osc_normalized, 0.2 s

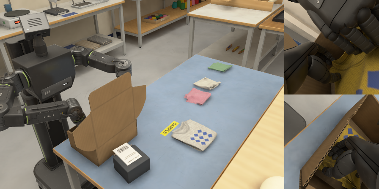R 441 -98 45, 0 -39 -92, 0 92 -39, 29, tips 13 19 104, 18 60 105, 3 60 105, -10 61 102, -24 61 92. L 547 -94 43, 17 -30 -94, 0 95 -30, 29, tips 12 -18 105, 18 -60 105, 4 -60 105, -10 -60 102, -23 -62 92. Base. Camera 1283 -581 882, -56 62 -55, 76 65 -4

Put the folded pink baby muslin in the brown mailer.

[0.000, -0.004, 0.101, 0.025, 0.007, 0.000, 0.29, 0.000, 0.000, 0.000, 0.000, 0.000, 0.000, 0.000, 0.000, 0.000, 0.000, 0.000, 0.000, 0.000, 0.000, 0.000, 0.002, 0.001, 0.103, -0.007, -0.006, 0.000, 0.28, 0.000, 0.000, 0.000, 0.000, 0.000, 0.000, 0.000, 0.000, 0.000, 0.000, 0.000, 0.000, 0.000, 0.000, 0.000, 0.000, 0.000, 0.000]
